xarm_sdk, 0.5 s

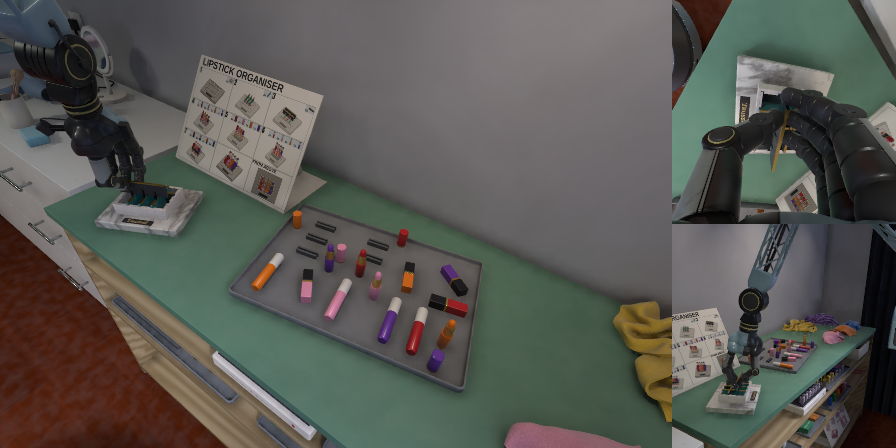R 626 283 99, 16 8 -98, 85 49 18, 0, tips 0 -12 175, 30 5 176, 0 11 178, -30 8 178. Camera 224 -422 581, 70 30 -65, 45 -89 8
arm.set_servo_cartesian([626.2, 283.2, 99.0, 169.5, 0.5, 119.8])
arm.set_gripper_position(0)
arm.move_thumb(0.0, -11.5, 175.0)
arm.move_index(30.3, 4.8, 176.1)
arm.move_middle(0.0, 10.8, 178.4)
arm.move_ring(-30.3, 7.7, 177.9)

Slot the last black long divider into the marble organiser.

arm.set_servo_cartesian([625.9, 282.6, 85.2, 169.8, 0.7, 119.5])
arm.move_thumb(0.0, -4.4, 171.4)
arm.move_index(30.3, 4.7, 176.2)
arm.move_middle(0.0, 0.1, 173.7)
arm.move_ring(-30.3, 6.1, 177.1)
